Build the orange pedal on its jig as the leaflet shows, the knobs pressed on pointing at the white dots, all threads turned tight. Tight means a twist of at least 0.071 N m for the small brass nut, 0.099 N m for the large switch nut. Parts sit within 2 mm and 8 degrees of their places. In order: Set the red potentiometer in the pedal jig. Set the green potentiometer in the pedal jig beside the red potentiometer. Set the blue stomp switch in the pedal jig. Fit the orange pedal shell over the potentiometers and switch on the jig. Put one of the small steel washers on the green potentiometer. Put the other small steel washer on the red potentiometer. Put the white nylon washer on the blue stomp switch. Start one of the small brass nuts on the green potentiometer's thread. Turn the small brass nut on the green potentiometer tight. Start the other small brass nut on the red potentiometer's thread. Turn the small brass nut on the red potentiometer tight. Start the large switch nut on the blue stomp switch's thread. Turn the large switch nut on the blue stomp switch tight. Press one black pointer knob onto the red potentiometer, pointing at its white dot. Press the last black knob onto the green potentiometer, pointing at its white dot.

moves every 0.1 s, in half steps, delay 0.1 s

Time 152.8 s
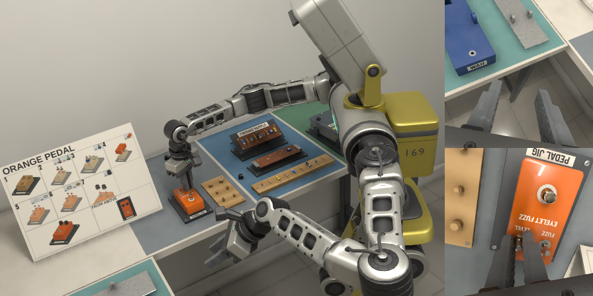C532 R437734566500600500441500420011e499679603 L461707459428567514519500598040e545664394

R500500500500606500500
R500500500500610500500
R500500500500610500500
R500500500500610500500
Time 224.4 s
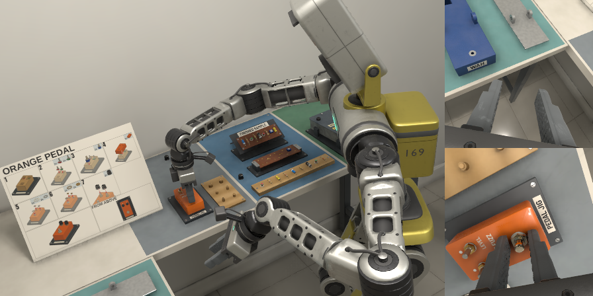C532 R440734552500600500526500403022e496676597 L461707459428567514519500598040e545664394

hold
R500500500500546500495
R500500500500592500500
R500500500500606500495e504516500
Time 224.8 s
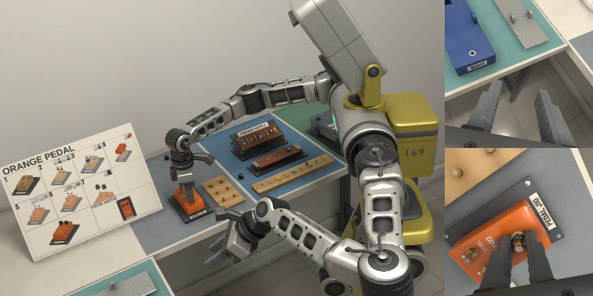C532 R440734551500600500504500400018e496676596 L461707459428567514519500598040e545664394

R501500502500606500500
R500500500500608500500
R500502500500608500500
R500500500500608500495
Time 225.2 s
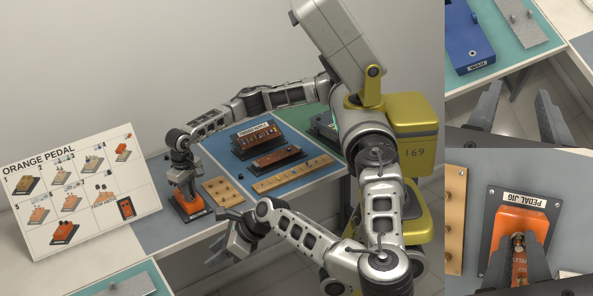C532 R440734551500600500431500428015e497678596 L461707459428567514519500598040e545664394

R500500500500606500500
R501500502500606500500
R501500502500608500500
R501500502500608500500
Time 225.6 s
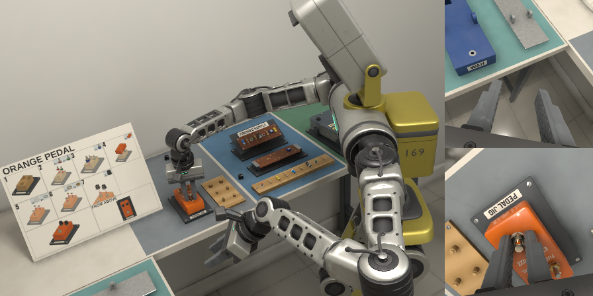C532 R440734551500600500400500500015e497679596 L461708459428567514519500598040e545664394

R500502500500608500500
R500500500502608499500
R501500502502606499500
R501500502500606500500
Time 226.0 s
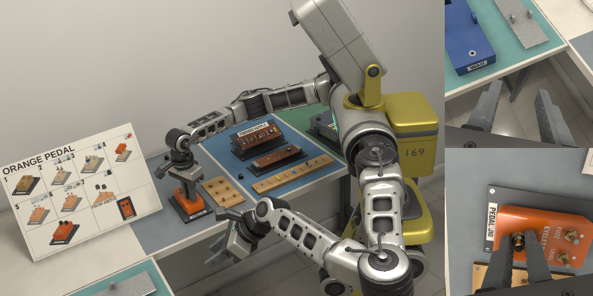C532 R440734551500600500431500573015e497681595 L461707459428567514519500598040e545664394

R501500502500594500510
R500500500500522500507
R500500500501442502500
R500500500501406502500
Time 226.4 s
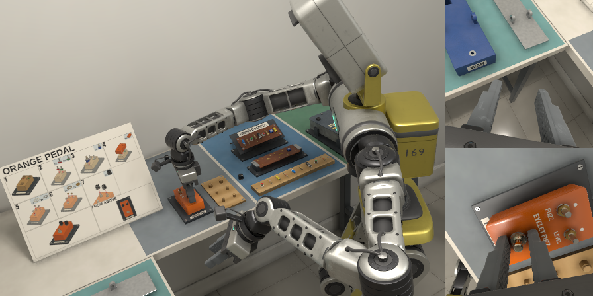C532 R440734552500600500462500592022e498682595 L461707459428567514519500598040e545664394

R500500500500400500500
R500500500500400500500
R498500501500400500500
R500500500500400500500e497496499
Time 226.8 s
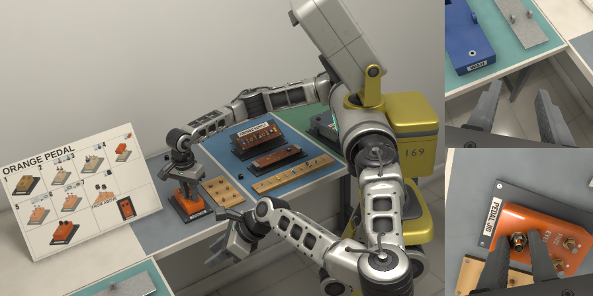C532 R440734551499600500409499541022e497680596 L461707459428567514519500598040e545664394

R500500500500400500500
R500500500500400500500
R500500500500400500500
R500500500500400500500
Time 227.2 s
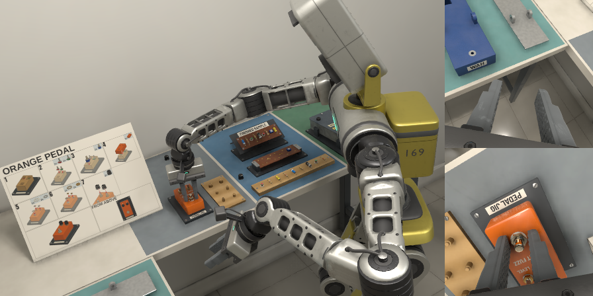C532 R440734552499600500405499468022e497679597 L461707459428567514519500598040e545664394

R500500500500406500500
R500500500502442499500
R500500500500480500500
hold
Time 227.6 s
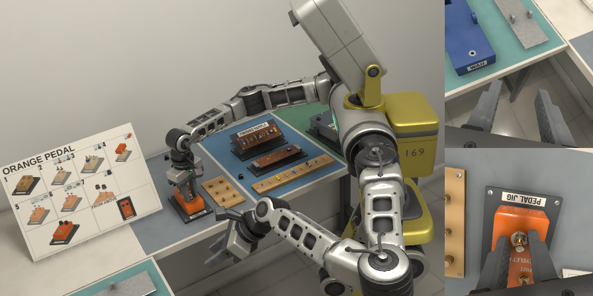C532 R440734552500600500435500424022e497677597 L461707459428567514519500598040e545664394

R500500500
R500500500500500500495
hold
R500500500500500500495
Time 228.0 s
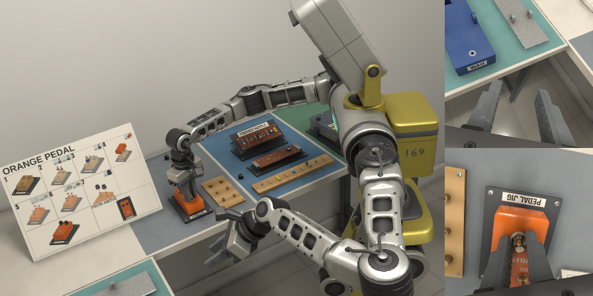C532 R440734551500600499436499423017e497677597 L461707459428567514519500598040e545664394

hold
R500500500502508499500
R500500500502548499500
R500500500500592500495
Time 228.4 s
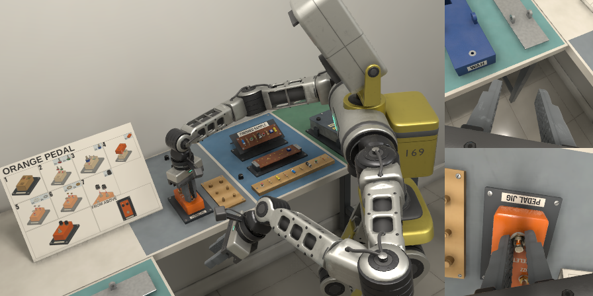C532 R440734551500600500431500428015e497677596 L461707459428567514519500598040e545664394

R500500500500612500500
R501500502500616500500e504516500
R501500502500616500500
R501500502500614500500
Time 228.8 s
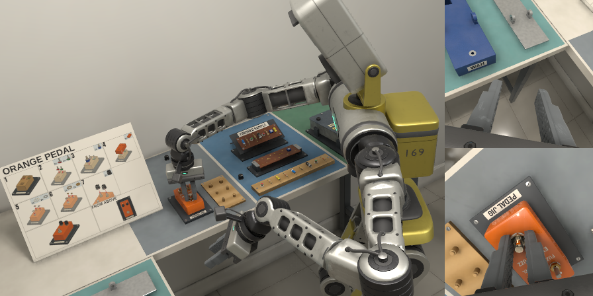C532 R440734551500600500400500503015e497679596 L461707459428567514519500598040e545664394

R501500502500616500500
R501500502500616500500
R500500500502616499500
R500500500502618499500
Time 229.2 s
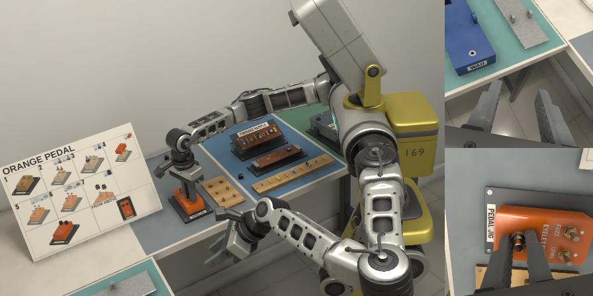C532 R440734552500600500436500577017e498681596 L461707459428567514519500598040e545664394

R498500501500618500495
R498500501501614502500
R498500501501604502500
R500500500500592500500
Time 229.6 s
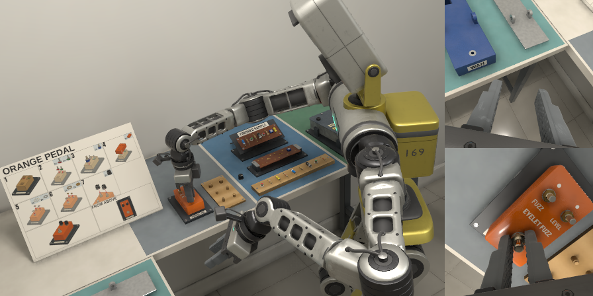C532 R440734551500600500507500600016e498683595 L461707459428567514519500598040e545664394

R501500502500586500500
R501500502502578499500e503512493
R501500502502550499500
hold
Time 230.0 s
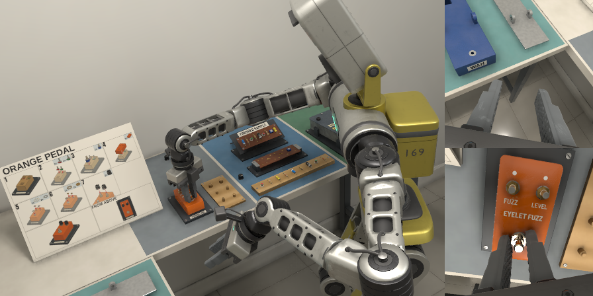C532 R440734551500600500569500573017e498685594 L461708459428567514519500598040e545664394

hold
hold
R501500502500500500510
R501500502500498500506
hold
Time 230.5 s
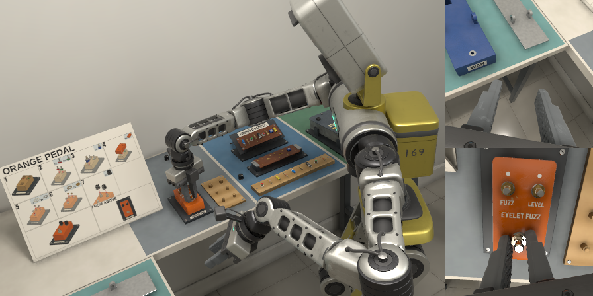C532 R440734551500600500572500570022e498686594 L461708459428567514519500598040e545664394

hold
R499500498500500500500
hold
hold
R500476500
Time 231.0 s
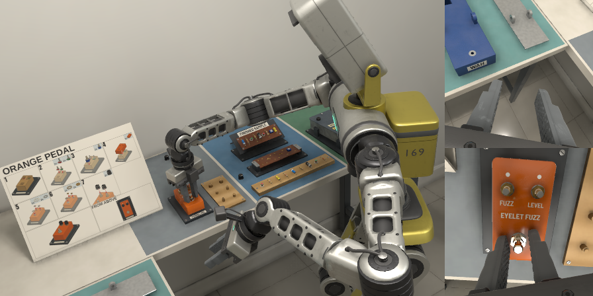C532 R440734552500600500571500570023e498686594 L461707459428567514519500598040e545664394

R499452506
R488442526505502504500
R480448553511502510504
R465468586520504520500
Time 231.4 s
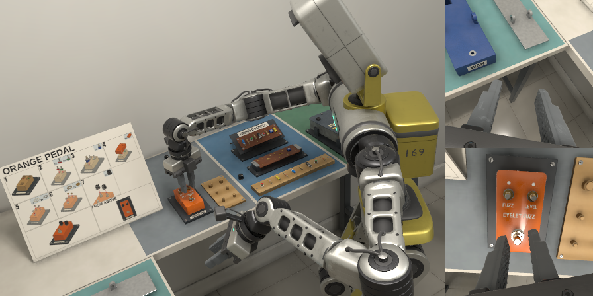C532 R438724555498600503572500570023e497682595 L461707459428567514519500598040e545664394

R455490612530508528503
R449500625533508529500
R449502628533508529503
R450500627533508529500
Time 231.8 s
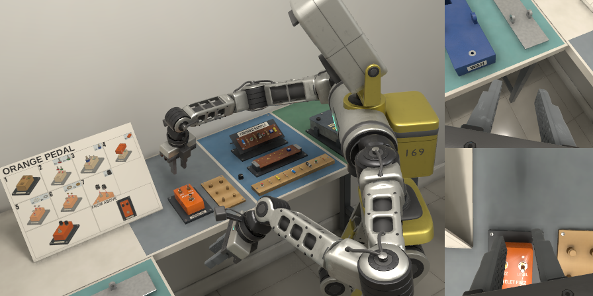C532 R429722580479595524575500566033e500678605 L461707459428567514519500598040e545664394

R450500627532508527503
R450498627533508526500
R452498626533508526500
R455498619533506526500
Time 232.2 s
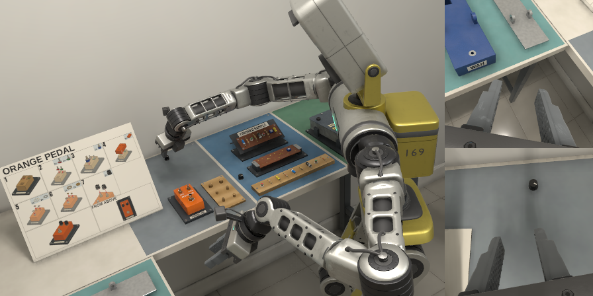C532 R418722608464580548579500561036e503677612 L461707459428567514519500598040e545664394

R459502607532506524504e503500505
R468512584526506519500e494490494
R477524560519504514500e492492488
R485538536e488504481
